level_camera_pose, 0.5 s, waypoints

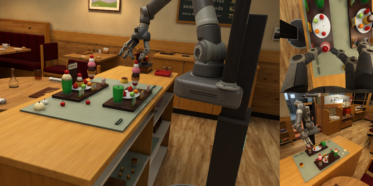R -5 206 1447, -16 94 -31, -89 0 46, 28, tips 0 -27 176, 30 99 174, 0 24 178, -30 99 175. Base. Camera 444, 2 29 96, 100 -7 0
R499551612484594469411500546028t500500500i500500500m500500500r500500500 B500500500

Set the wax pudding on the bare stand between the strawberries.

R491550634490598481411500546061t500484500i500524484m500517500r500524483
